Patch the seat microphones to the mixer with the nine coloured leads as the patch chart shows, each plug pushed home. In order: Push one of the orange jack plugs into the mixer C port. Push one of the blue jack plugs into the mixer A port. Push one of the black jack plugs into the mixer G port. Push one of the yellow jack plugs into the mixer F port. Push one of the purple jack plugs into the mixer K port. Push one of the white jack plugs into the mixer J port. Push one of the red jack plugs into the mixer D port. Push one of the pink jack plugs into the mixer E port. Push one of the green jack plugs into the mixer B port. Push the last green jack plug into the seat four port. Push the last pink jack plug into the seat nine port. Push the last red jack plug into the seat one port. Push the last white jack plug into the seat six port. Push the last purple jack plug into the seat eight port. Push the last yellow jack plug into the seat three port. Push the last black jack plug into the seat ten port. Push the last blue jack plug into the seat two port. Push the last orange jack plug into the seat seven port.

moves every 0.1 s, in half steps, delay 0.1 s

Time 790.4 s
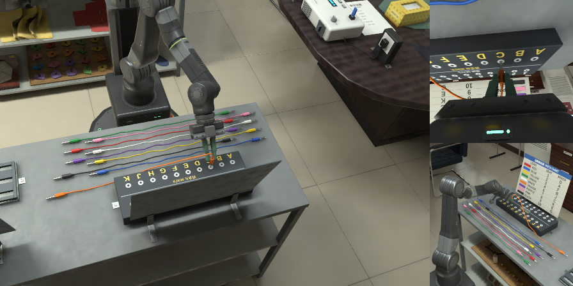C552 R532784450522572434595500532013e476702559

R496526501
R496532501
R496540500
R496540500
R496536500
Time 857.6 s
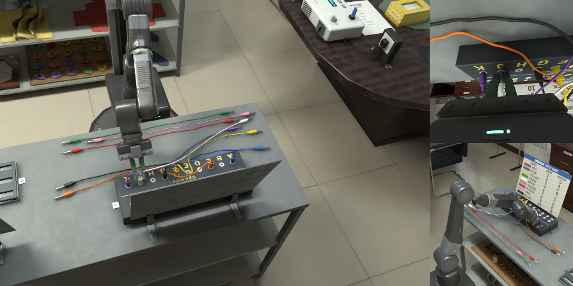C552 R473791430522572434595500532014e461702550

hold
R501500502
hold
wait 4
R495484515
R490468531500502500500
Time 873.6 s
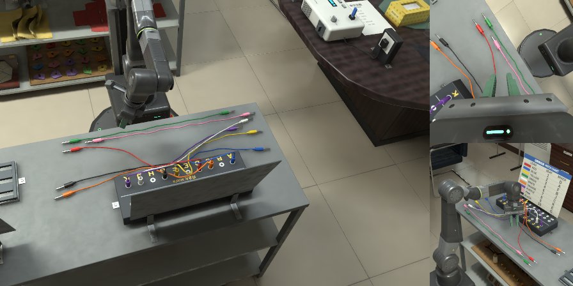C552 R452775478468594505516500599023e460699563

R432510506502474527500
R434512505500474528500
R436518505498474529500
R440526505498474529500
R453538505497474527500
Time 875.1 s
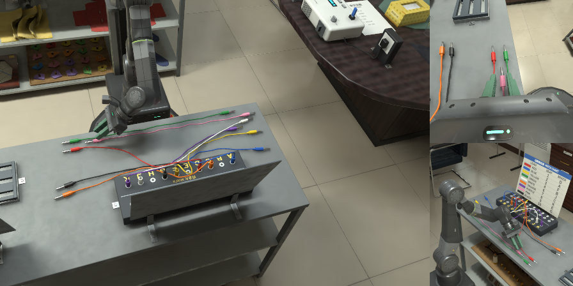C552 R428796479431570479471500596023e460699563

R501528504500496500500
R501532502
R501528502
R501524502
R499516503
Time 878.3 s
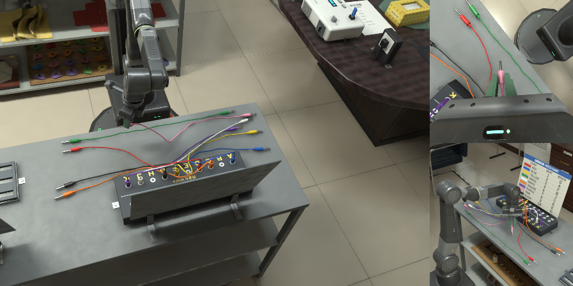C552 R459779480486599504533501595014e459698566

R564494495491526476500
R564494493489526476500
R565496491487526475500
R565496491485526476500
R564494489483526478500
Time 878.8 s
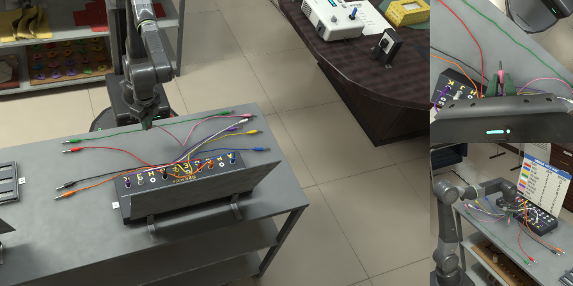C552 R476778478508600494555500584014e459698570

R563494487483526478500
R562494483483526478500
R561492480482526479500
R560492478480526480500
R558492472479526482500
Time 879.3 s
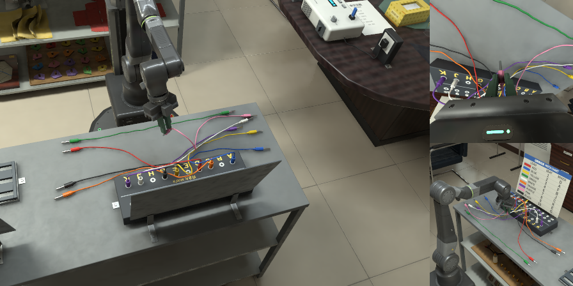C552 R493776473523594475574500567014e458697574

R555492465477526483500
R548494457477526485500
R537494450475526486500
R529494445475526486500
R525494440474526488500
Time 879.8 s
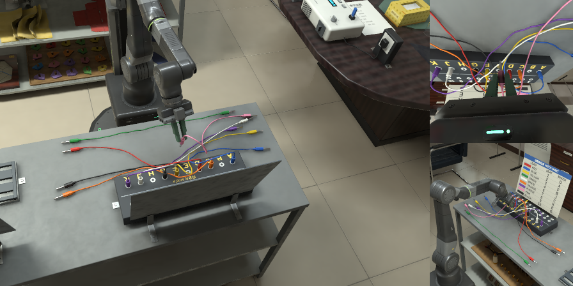C552 R506775462526583450588500547014e460697574

R523496436478524491500
R521502437480520492500
R518516444485510495500
R513530459
R506534476
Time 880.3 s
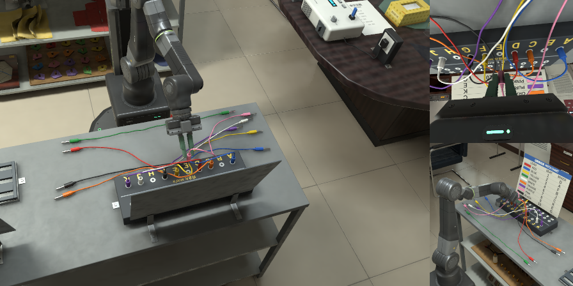C552 R512776446522571434595500532014e466699565

R502530493
R498518501
hold
hold
R499498503
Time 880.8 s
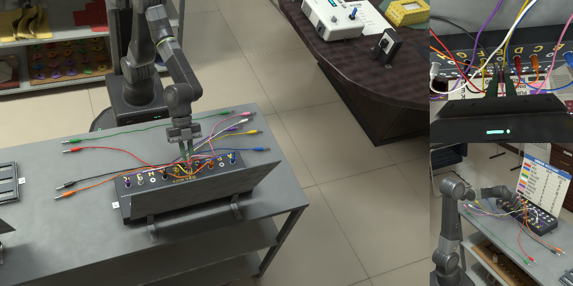C552 R513782444523571433595500532014e469700560

hold
R499502503502502499500
R499504503
R499506503502500499500
R499508503
R498516501
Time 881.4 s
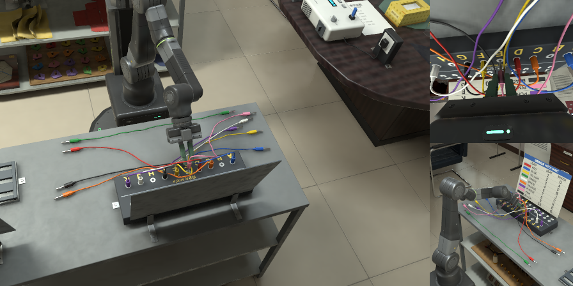C552 R513783444522572434595500532014e469701560

R498522501
R499528503
R499532503
R498538501
R499538503
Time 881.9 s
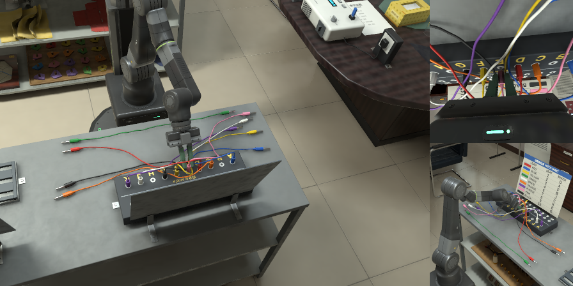C552 R512788444523571433595500532014e470701557

R498532501
R498516501
R498506501
R498496501
R499494503
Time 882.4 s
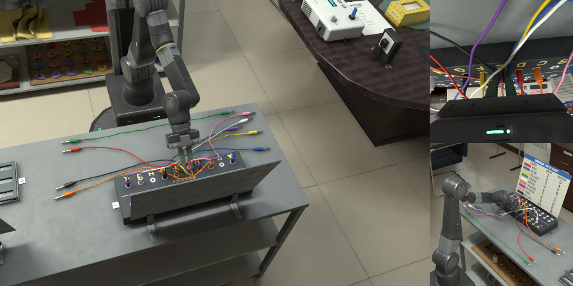C552 R512791444523571434595499532014e471702556

hold
hold
hold
R499494503500500500510
R499494503500500500509
hold
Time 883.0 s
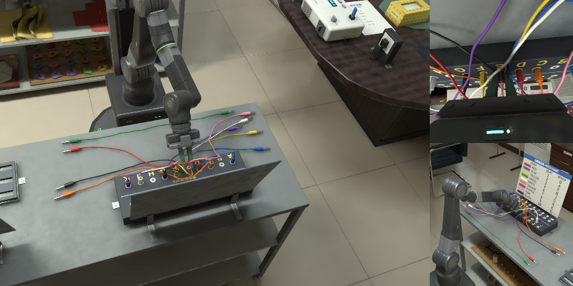C552 R512791444522572435595500532014e471702556

hold
hold
hold
hold
hold
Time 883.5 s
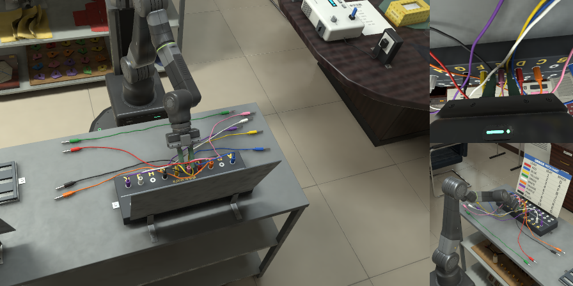C552 R512790444522572434595500532023e471702557

hold
R495484515
R490470529500502500500
R486460542508510504500
R485460546519518506500
R485462551524524506500
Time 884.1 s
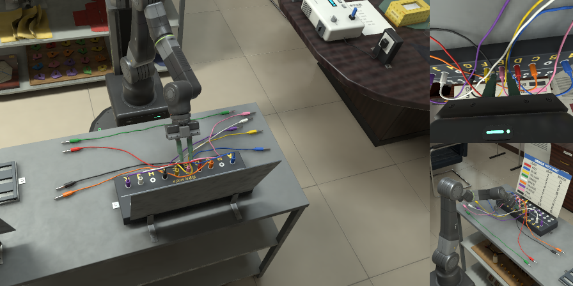C552 R510784451518575436596500527023e468700563

R484468555525528505500
R487474556527528505500
R490478559529528502500
R501482559528528500500
R512486562528528500500
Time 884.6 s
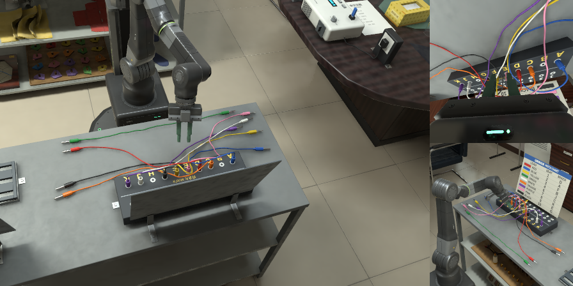C552 R507776465502589454600500502023e465698570

R522492560530528500500
R528496558529528498500
R531496555528526496500
R534496556528526494500
R535498553527528492500
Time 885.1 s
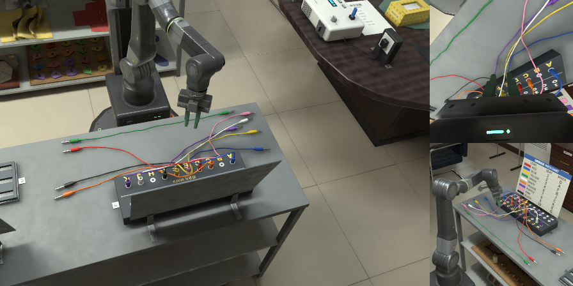C552 R514774481495597478597500477023e467699569

R537500553527528492500
R538500552526528490500
R538498550526528488500
R538498550525528487500
R540500549525526487500
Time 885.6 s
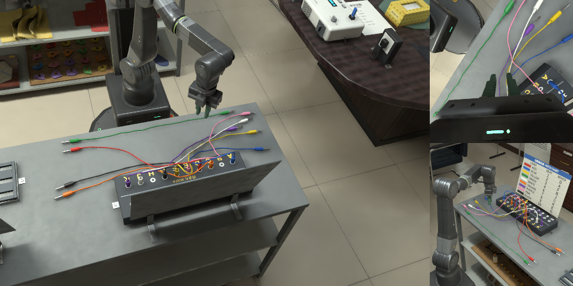C552 R524774494501600502588500453023e471699568

R539500547524526485500
R537502548523528483500
R537502548521528482500
R537502548521526482500
R536504546520526480500
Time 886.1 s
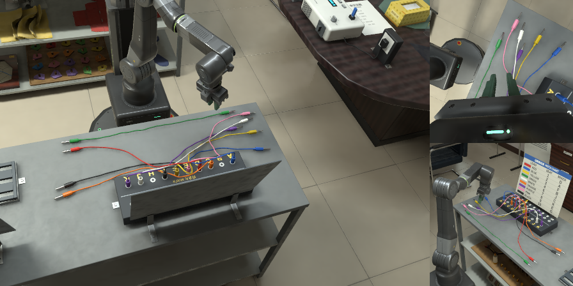C552 R535775507519596520573500432023e470699568

R536506546518528479500
R536508546518528479500
R536512544518528479500
R533520543515526477500
R530528540512526476500
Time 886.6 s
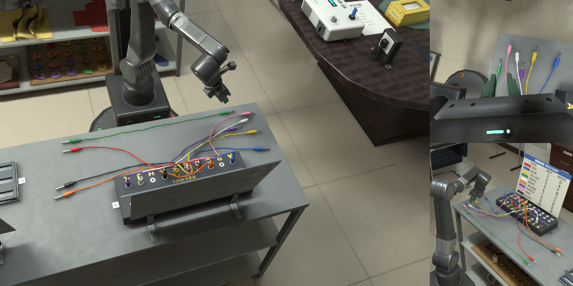C552 R545778519543586528554500416023e466698573

R522538530512528474500
R514548520512528474500
R506554511509524478500
R501552502506518483500
R499544498503510490500
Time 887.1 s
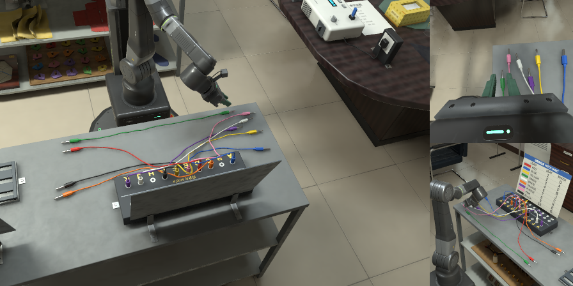C552 R550790525566572523532500405023e463697576

R500532500
R498516501
R498504501
hold
hold
R496514500500498500500
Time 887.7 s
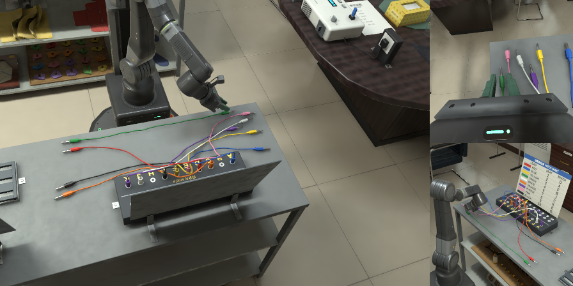C552 R550796525568570521530500405023e465698573

R493530498500494500500
R495534498
R498530501
R499522503
R498516501
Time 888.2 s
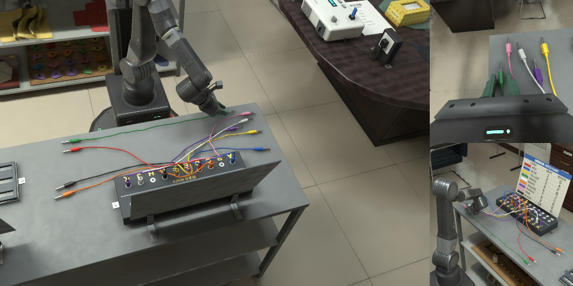C552 R549803525568570523532500405023e468699569

hold
hold
hold
R500500500500500500477
hold
hold
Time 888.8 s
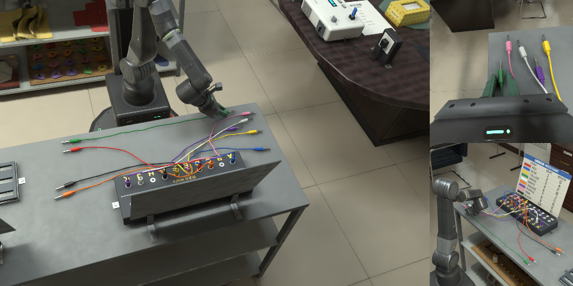C552 R549804525568570523532500405023e469699568

hold
hold
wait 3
R496480500
R494462500500498500500
R492456501497490510500
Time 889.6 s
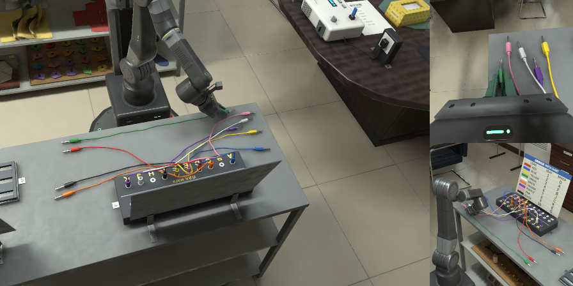C552 R549802525568570523532500405014e469699568

R490458502492480520500
R489456500489474523500
R488458496488474524500
R488462490488474524500
R487464483485474523500
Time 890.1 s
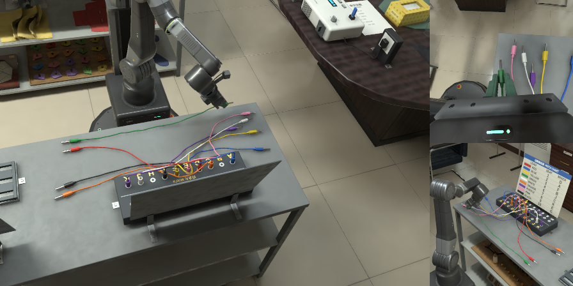C552 R546790524549583528550500414014e466698573

R487468475484474521500
R487472471484474521500
R487476466484472521500
R486480463482472520500
R485484461479474518500
